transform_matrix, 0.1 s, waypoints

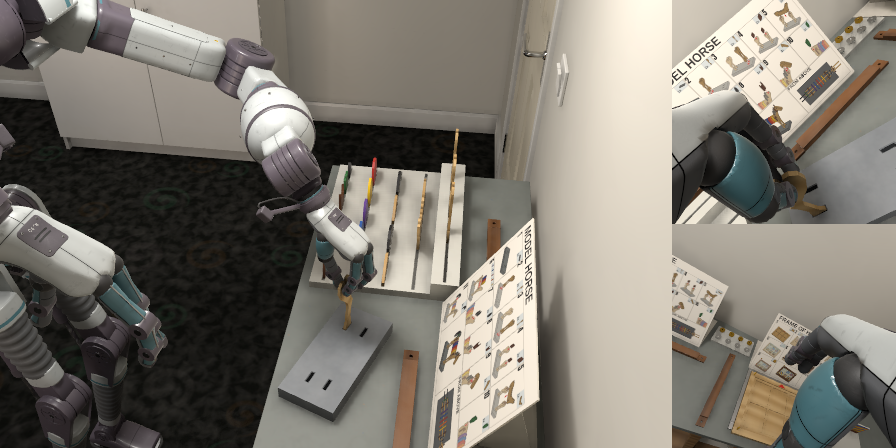R 599 -479 532, 0 0 -100, 100 0 0, 119, tips 21 -14 152, 30 130 154, 6 130 155. L 730 38 143, 2 -1 -100, -98 19 -2, 3, tips 20 -44 153, 33 -67 155, 9 -68 154. Base. Camera 1032 -919 1152, -24 72 -65, 95 30 -2
right matrix: -0.001 1.000 0.005 0.599 1.000 0.001 0.003 -0.479 0.003 0.005 -1.000 0.532; gripper: 0.119; thumb: 0.021 -0.014 0.152; index: 0.030 0.130 0.154; middle: 0.006 0.130 0.155
left matrix: -0.190 -0.982 0.020 0.730 -0.982 0.190 -0.007 0.038 0.003 -0.021 -1.000 0.143; gripper: 0.003; thumb: 0.020 -0.044 0.153; index: 0.033 -0.067 0.155; middle: 0.009 -0.068 0.154
base: 0.000 0.000 0.000

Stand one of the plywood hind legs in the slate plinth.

right matrix: 0.000 1.000 0.000 0.600 1.000 0.000 0.000 -0.478 0.000 0.000 -1.000 0.532
left matrix: -0.192 -0.981 0.031 0.730 -0.981 0.192 -0.012 0.039 0.006 -0.033 -0.999 0.142; thumb: 0.021 -0.044 0.152; index: 0.033 -0.068 0.155; middle: 0.009 -0.069 0.154
base: 0.000 0.001 0.000
